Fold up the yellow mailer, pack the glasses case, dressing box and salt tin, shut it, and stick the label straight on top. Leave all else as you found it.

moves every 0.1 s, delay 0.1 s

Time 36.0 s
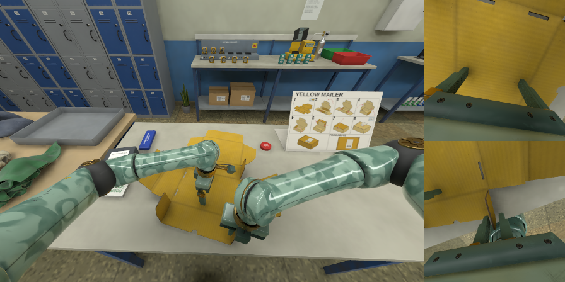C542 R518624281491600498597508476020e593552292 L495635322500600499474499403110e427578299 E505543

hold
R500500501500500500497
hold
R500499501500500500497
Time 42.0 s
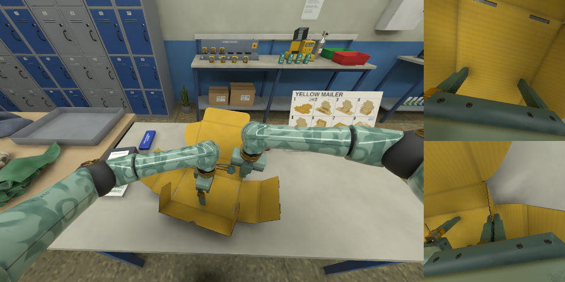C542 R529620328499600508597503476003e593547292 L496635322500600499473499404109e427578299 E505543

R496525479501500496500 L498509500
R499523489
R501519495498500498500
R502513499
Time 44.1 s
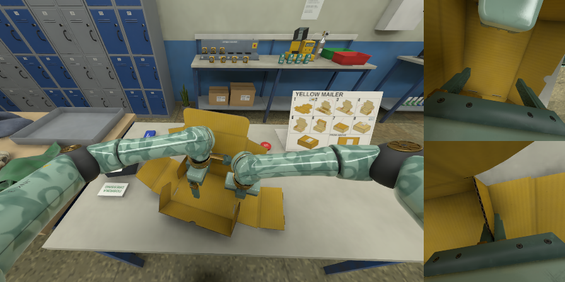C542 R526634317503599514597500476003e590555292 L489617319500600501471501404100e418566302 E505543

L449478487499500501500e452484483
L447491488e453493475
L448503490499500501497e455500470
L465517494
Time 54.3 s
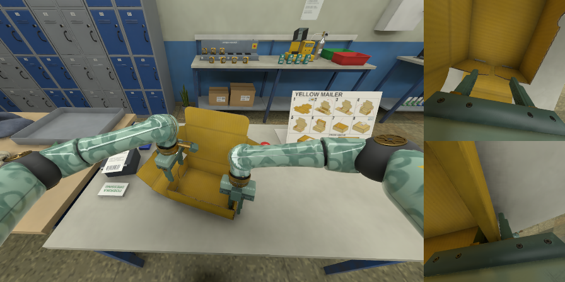C542 R520632301496594467596494472020e584553296 L465617331500600501471501404070e401566296 E505543

R499514498495498499491
R499514498
hold
R500515497
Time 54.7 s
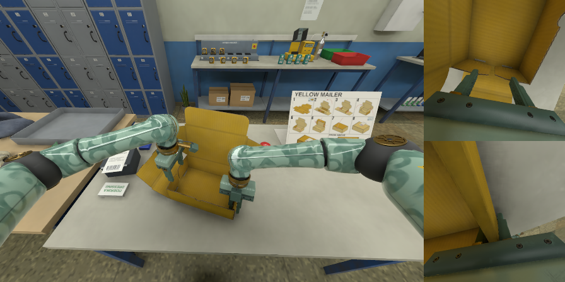C542 R520633302496595469596495472015e584553296 L465617331500600501471501404070e401566296 E505543

R500515497493499498495
hold
hold
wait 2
R499505497493500498510
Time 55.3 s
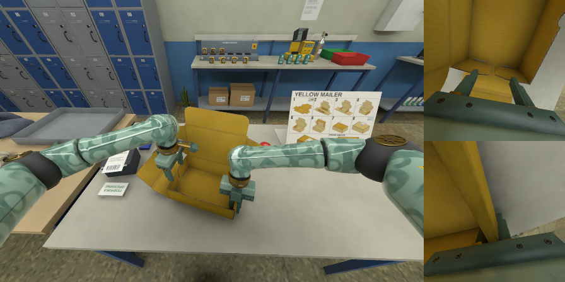C542 R520633302496595469596495473014e584553296 L465617331500600501471501404070e401566296 E505543

R499498497493500498493
R499496497493499499500
hold
hold
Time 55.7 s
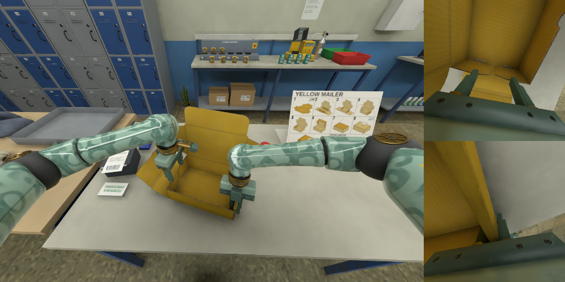C542 R520631301497594467596494473012e585552295 L465617331500600501470501404070e401565295 E505543

R500503499
R500506499
R500509499
R500511499495498496510
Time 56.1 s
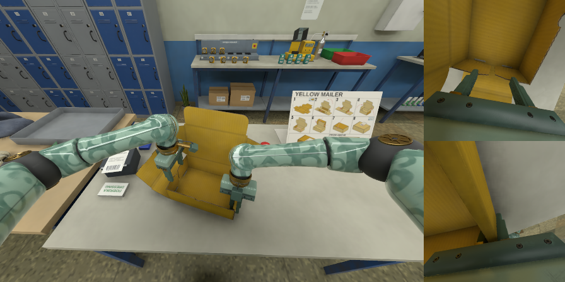C542 R520632301494594467596496472010e586552295 L465617331500600501471501404070e401565296 E505543

R501513499
R501515499494498496492
R500514498
hold
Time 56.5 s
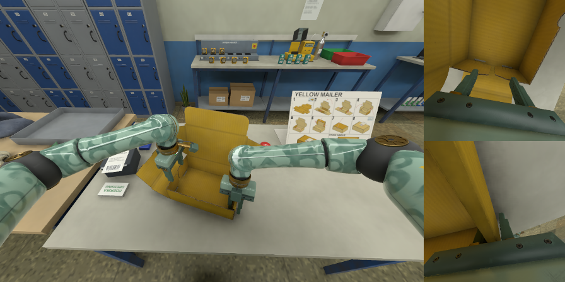C542 R520633301495595468596496471014e585553296 L465617331500600501471501404070e402566296 E505543

R501515498
R501515498494498497496
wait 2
R501506497493498497510
R501498497493498497493
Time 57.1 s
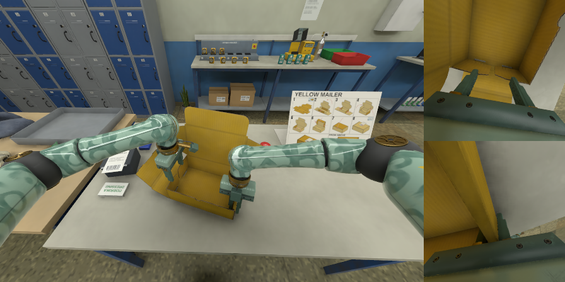C542 R520633302495595469596496472013e585553296 L465617332500600501471501404070e402566296 E505543

R500497498
R499499499
hold
hold
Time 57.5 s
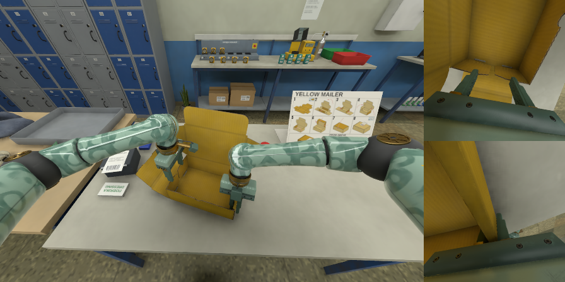C542 R520631301495594467596495472010e585552295 L465617331500600501471501404070e401565296 E505543

R500505499
R501509499
R501512499495498496510
R501514499
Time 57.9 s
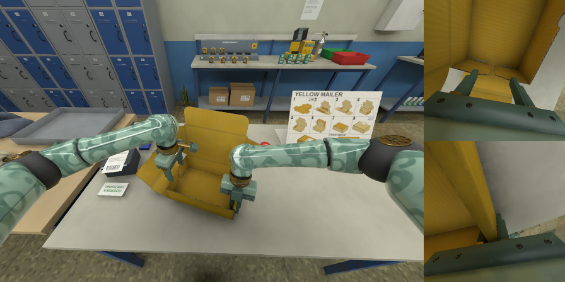C542 R520632301493594467596497472010e586553295 L465617331500600501471501404070e401565296 E505543

R501514499495498496490
R500514498
R502515498
R501515498
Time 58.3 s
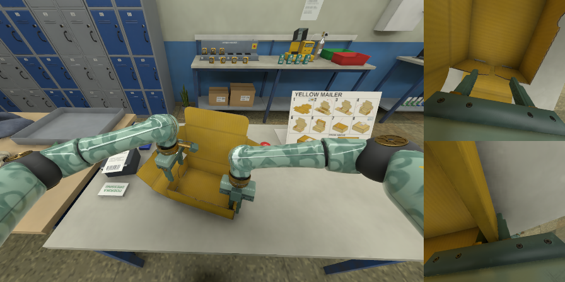C542 R520633302495595468596495472013e585553296 L465617331500600501471501404070e402566296 E505543

R501515498493498497496
hold
R501515497493498497500
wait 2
R501506497493498497510
R501498497493498497493
R500497498
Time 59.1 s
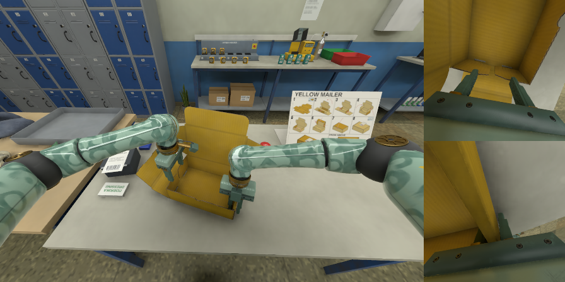C542 R520633301496595468596495472023e585553296 L465617331500600501471501404070e402565296 E505543

R499499499
hold
hold
R501505498
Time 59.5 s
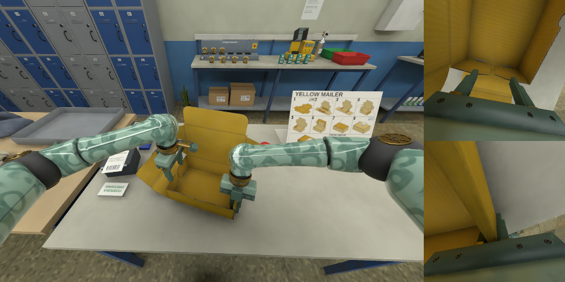C542 R520631301494594468596496472010e586552295 L465617331500600501471501404070e401565296 E505543

R501508498494498496510
R501511498
R501513499
R501514499495498497491
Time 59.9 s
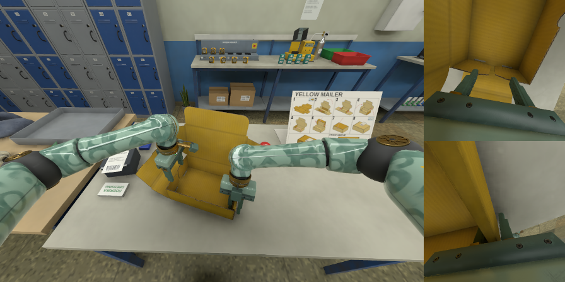C542 R520632301495594467596495472020e585553295 L465617331500600501471501404070e402565296 E505543

R501514499
R501514498
R501515498
R501515498494498498495
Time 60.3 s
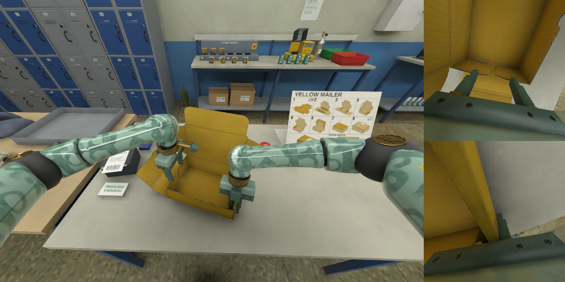C542 R520633302496595468596495472014e584553296 L465617332500600501471501404070e402566296 E505543

hold
hold
hold
R501515497
R501515497493500498510
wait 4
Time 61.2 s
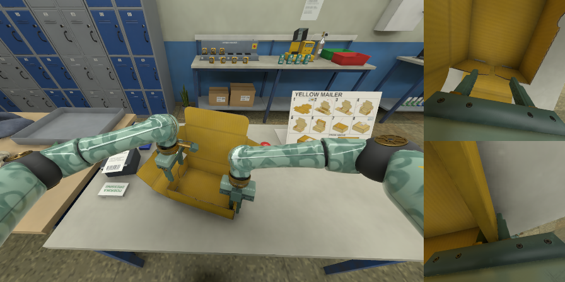C542 R520633302496595469596495473013e585553296 L465617331500600501471501404070e402566296 E505543

hold
R501515497493499498492
hold
hold
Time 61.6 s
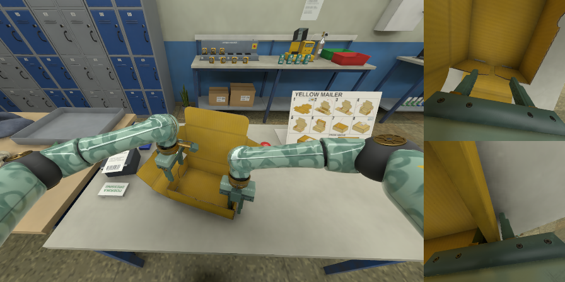C542 R520633302497595470596494473015e584553296 L465617331500600501471501404070e402566296 E505543

hold
R500513495490499500500
R499513494488499500500
hold
R500514495490499500503
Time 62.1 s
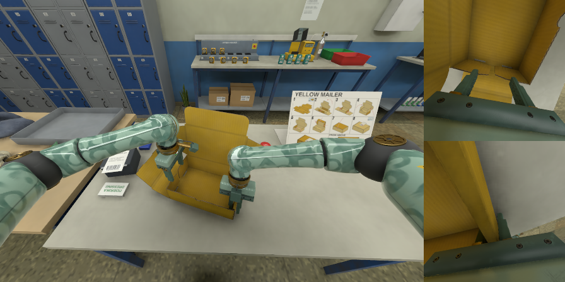C542 R520633302497595468596494472015e584553296 L465617331500600501471501404070e402566296 E505543

hold
hold
hold
R500504497492498500503
R500496498494498499500
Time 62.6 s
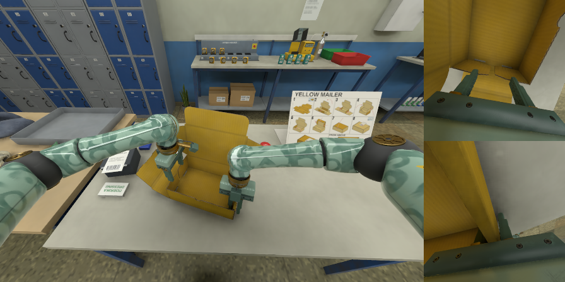C542 R520633301497595468596494472018e584553296 L465617331500600501471501404070e402566296 E505543

R499496498
hold
R500500500
hold
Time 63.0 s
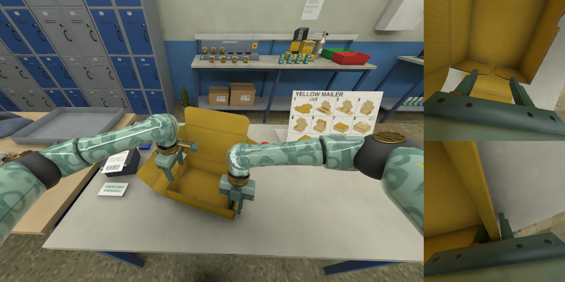C542 R520631300498594465596492474021e583552296 L465617331501600501471501404070e402565295 E505543

hold
R500501501499500500479
hold
R500501501
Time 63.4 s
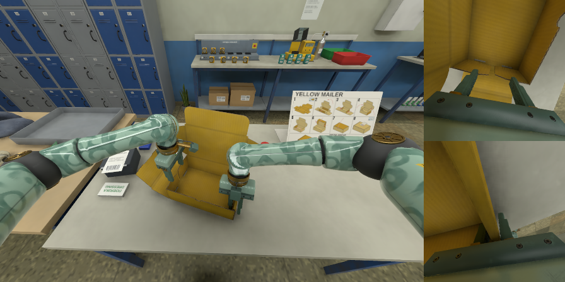C542 R520631300498593464596492474014e584552296 L465617331500600501471501404070e402565295 E505543

hold
hold
hold
hold
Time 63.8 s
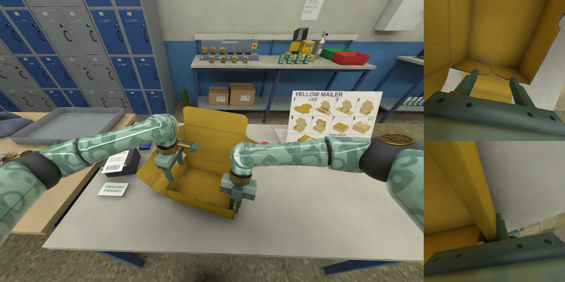C542 R519630300493594465596497472009e586552295 L465617331500600501471501404070e401565296 E505543

hold
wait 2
R502507500
R503511500
R503512499
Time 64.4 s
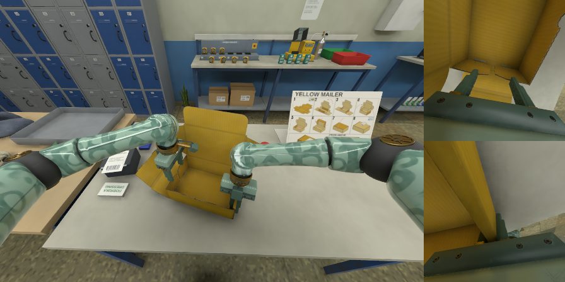C542 R519631300492594466596498472009e586553295 L465617331500600501471501404070e401565296 E505543

R504513499497497493510
R504514499
R505514499496497492503
hold
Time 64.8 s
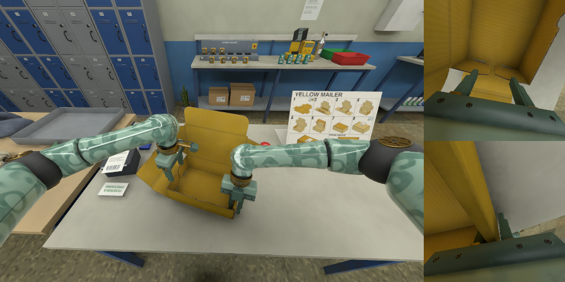C542 R520632301494594466596497472019e586553295 L465617331500600501471501404070e402565296 E505543

R504511498
R504512498494497497500
R504514498
R504515498
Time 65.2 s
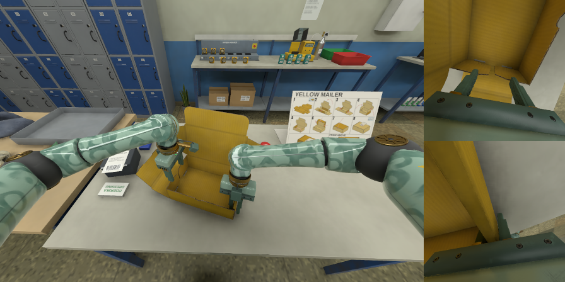C542 R520632301496594466596494472015e585553296 L465617331501600501471501404070e402566296 E505543

R504516498
R504516497
hold
hold
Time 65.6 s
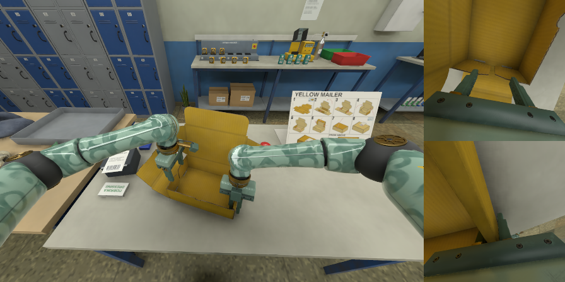C542 R520633301496594468596495472015e585553296 L465617332500600501471501404070e402566296 E505543

R504511496
R505507496
R505506496
hold
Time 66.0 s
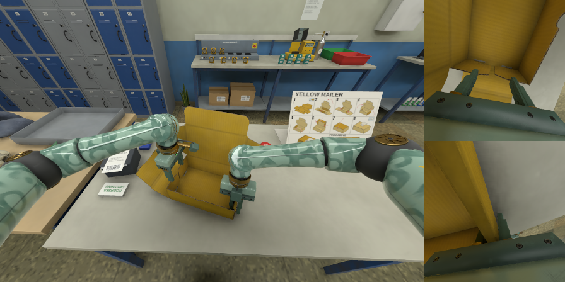C542 R521633301497594467596493473015e585553295 L465617331501600501471501404070e402565296 E505543

R504509496
R504511496
R505513496493499499500
R505515496
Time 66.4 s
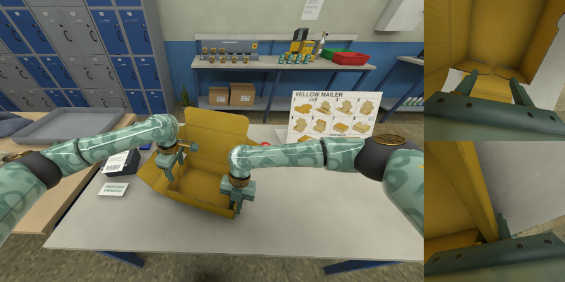C542 R521633301498594467596493473015e584553296 L465617331501600501471501404070e402565296 E505543

R505516496
hold
hold
hold
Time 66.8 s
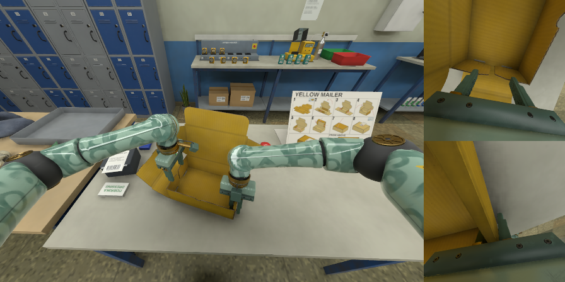C542 R521633301498594467596493473015e584553296 L465617331501600501471501404070e402566296 E505543

hold
hold
R502508497494499500500 L499502500
R500503499495500501494 L498490500499498501500
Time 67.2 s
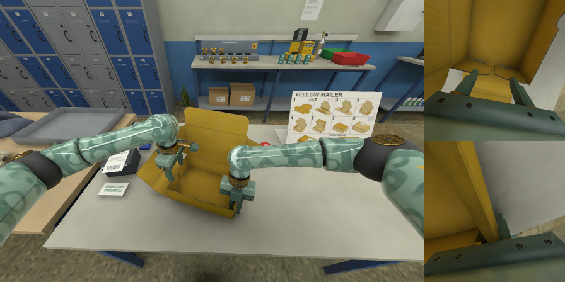C542 R521633301498595467596493473015e584553296 L465617331501600500471501404070e402565296 E505543

R499500499495500502500 L492475500498491500497
R499499498495500503500 L485465498497483499492
R501499498 L480472497497476498500
R503501498496500501500 L479482497496471498496
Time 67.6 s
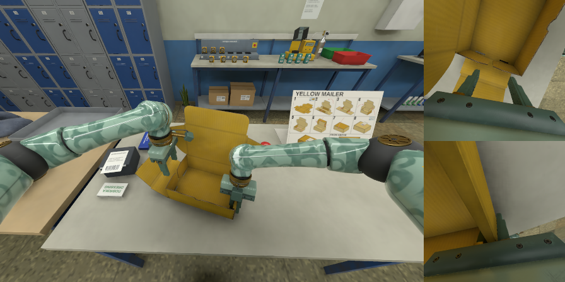C542 R520632301494594467596497473011e586552294 L461606330501600498488498401063e398558295 E505543

R508502500497499500497 L481491496495469497500
R513503501497497499500 L484496496495468497496
R516503502497496499500 L486500494496467498500
R519503502497495499500 L488502492496466498496
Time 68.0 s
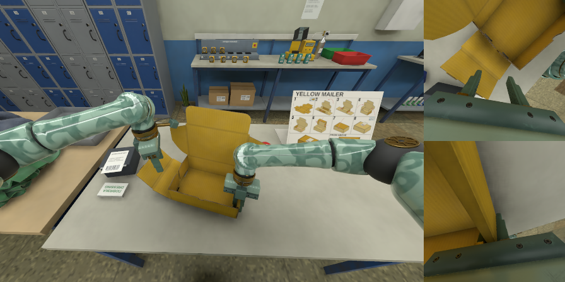C542 R523632302493594467597498476009e588553293 L453602328507600493533491406055e391552291 E505543

R521503503497494498500 L490503490496466498500
R521502504497494498500 L491503489496465497495
R521502504497494499500 L491503489496465497500
R519502503497495499500 L490503488496466497496
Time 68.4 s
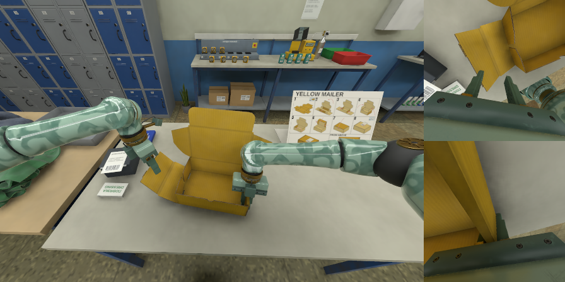C542 R531632304496594466599498485009e592552292 L448603324514599494575485435046e384550285 E505543

R518503503497495498500 L488502488496466497500
R515503503497496498500 L487502490496468497500
R511505501 L488502493496474497500
R508506500497499498500 L490502495497480498500
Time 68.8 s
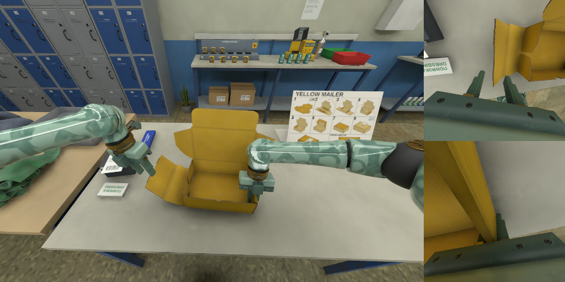C542 R537632306499594466600498492009e596552290 L443604320521598497595479478042e377549276 E505543

R505506499 L495502497498489499500
L499501499499497500497
hold
hold
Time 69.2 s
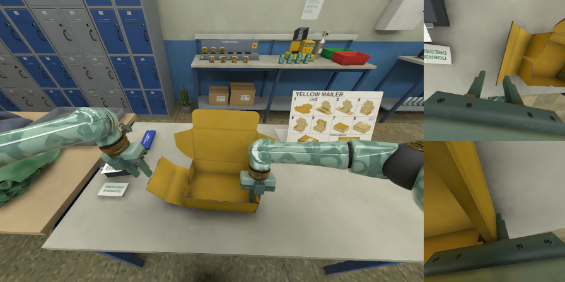C542 R538632307499594467600498493009e596552290 L441604318522597497597478491039e374549273 E505543

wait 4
L501501502
hold
hold
hold
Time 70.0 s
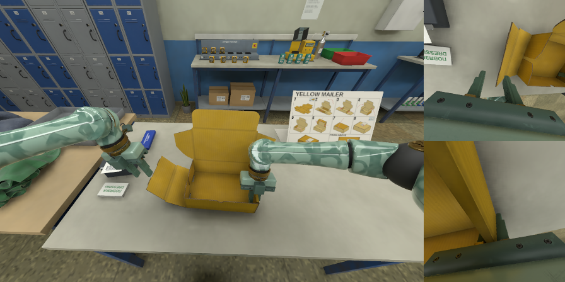C542 R538632307499595467600498493009e596552290 L442605319522597497597478491039e375549273 E505543

R502505498 L490501498500499498500
R502506498 L480505496500498496500
R502506497 L478521494498499493500
L486537493497500491505
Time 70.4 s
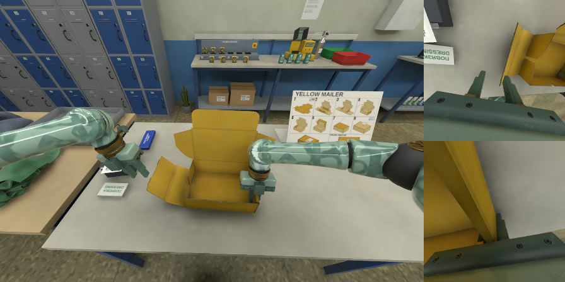C542 R538633307500595468600498494009e596553290 L437605318525597498596475492039e372548269 E505543

L501545494497500491500
L514542495497499494503
L523523495497500497500
L526503493497500499503
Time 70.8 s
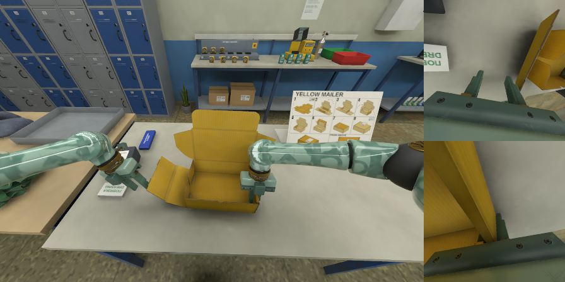C542 R539633307500595468600498494009e597553290 L437622315536593494593463494047e371554266 E505543

L527492493497500500500
L528490493497500501505
L534483495495500502500
L539477496494500503505
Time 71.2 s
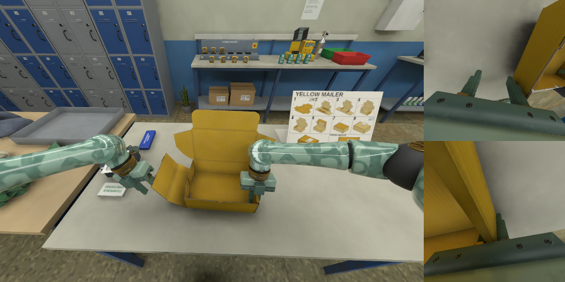C542 R539633307500595468600498494009e596553290 L448621312537592489593463496055e375556271 E505543

L542479496493501505500
L542486496493501508500
L540493497494502512500
L536497498494503513500
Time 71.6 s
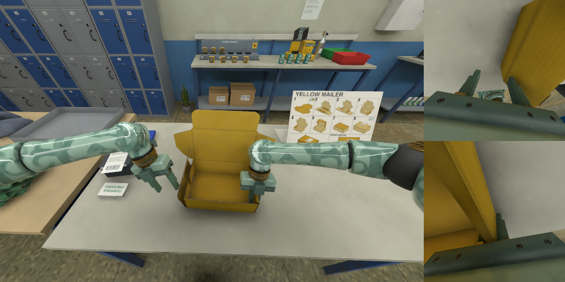C542 R539633307500595468600498494009e596553290 L465613311529594480595470498060e386556286 E505543

L528502499495503512500
L522505499495502510494
L516510499496502508500
L511514500496502507495
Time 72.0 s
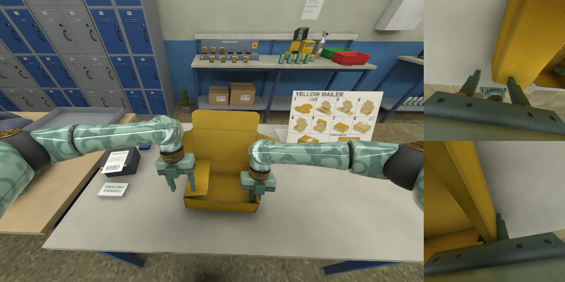C542 R539633307500595468600498494009e596553290 L477613310511595472599487496053e404553300 E505543

L507516500496502506500
L502517500495502505492
L498518501496502504500
L496518501498501504490
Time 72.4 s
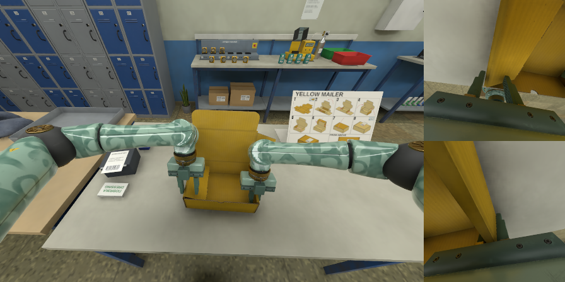C542 R539633307500595468600498494009e596553290 L480619310501594466600496494040e413554304 E505543

L494517501499501505500
L493516501500502505494
L492516502500502504500
L492517501500502504490
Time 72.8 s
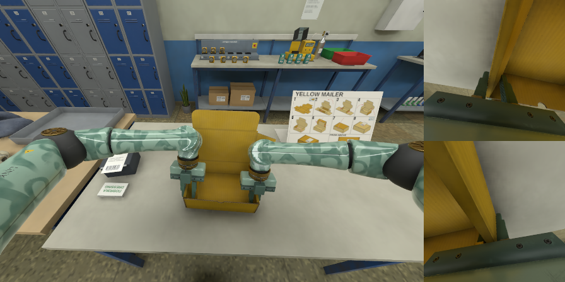C542 R539633307500595468600498494009e596553290 L479625310494593464600503491025e416557304 E505543

L493518500500501504489
L492523500500501505490
L492524500500501506490
R500501502500500500500 L500501502500500500490
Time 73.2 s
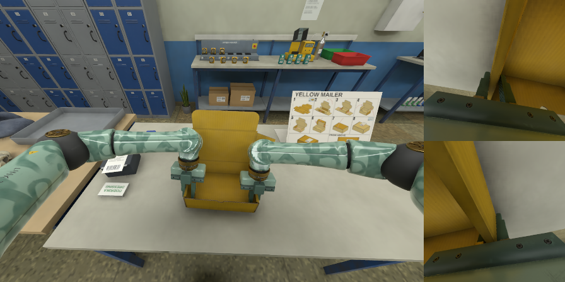C542 R539633308500595468600498494009e596553291 L478627311494593464599503490020e417558305 E505543

L500500502
L501500501500501502492
L501500498500501503493
hold
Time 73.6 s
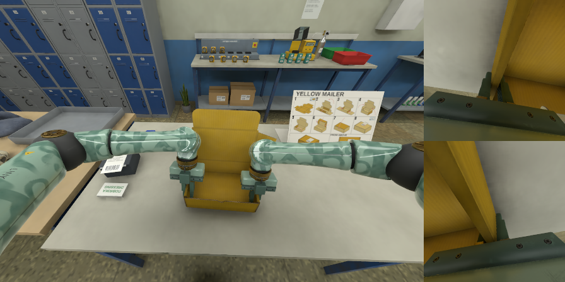C542 R539632307499595470600499494009e597552289 L478626311496593464600501491014e415558303 E505543

hold
L502501499
L502501498500502502507
R498502499 L501501496500501503500
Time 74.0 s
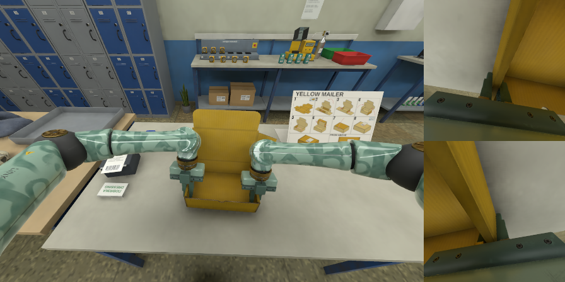C542 R539633307499595470600499494009e597553289 L478626311495593464600502492010e416558304 E505543

R500503499 L499504496501501505500
R500504499 L498509497501502505500
R500505499 L498513498500503505494
L497516498499502505500
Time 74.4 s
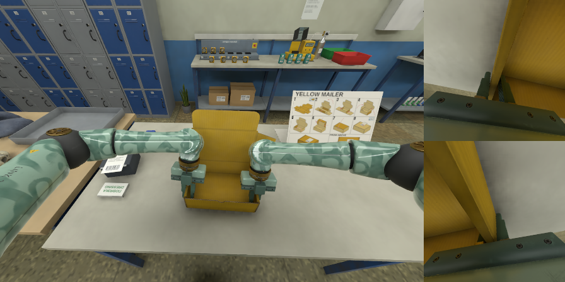C542 R539633308499595469600499494009e597553290 L478627310491593465599506490019e418557305 E505543

L496517499499502504490
L496519498499502503496
L497517498499502503500
L497517498
